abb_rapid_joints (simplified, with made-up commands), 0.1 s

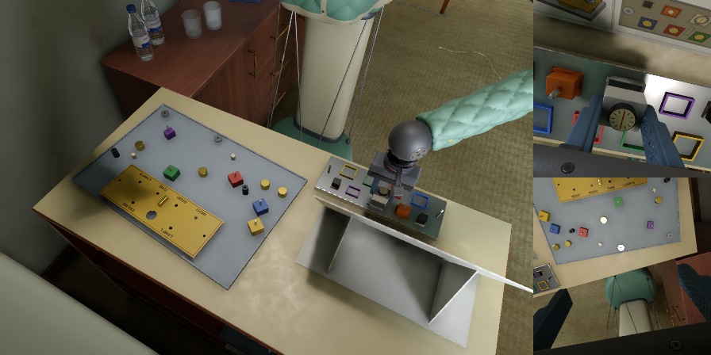R joints 115 35 -94 101 -69 96 -114, 736 -80 1364, 0 0 -100, 0 -100 0, 110. L joints 90 76 -115 118 77 -68 49, 600 465 893, 0 0 -100, 7 -100 0, 39. Torso joints 766. Camera 1184 457 1660, -49 -30 -82, -53 85 1
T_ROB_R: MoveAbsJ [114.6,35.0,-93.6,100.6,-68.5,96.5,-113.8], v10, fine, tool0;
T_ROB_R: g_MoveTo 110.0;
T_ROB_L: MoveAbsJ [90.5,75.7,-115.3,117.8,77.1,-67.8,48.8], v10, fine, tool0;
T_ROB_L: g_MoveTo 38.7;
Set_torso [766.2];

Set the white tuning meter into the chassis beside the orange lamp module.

T_ROB_R: MoveAbsJ [115.0,34.9,-93.4,100.3,-68.1,96.9,-113.8], v50, fine, tool0;
T_ROB_L: MoveAbsJ [93.1,75.0,-119.5,117.6,76.9,-66.0,49.3], v200, fine, tool0;
T_ROB_L: g_MoveTo 0.0;
Set_torso [759.5];
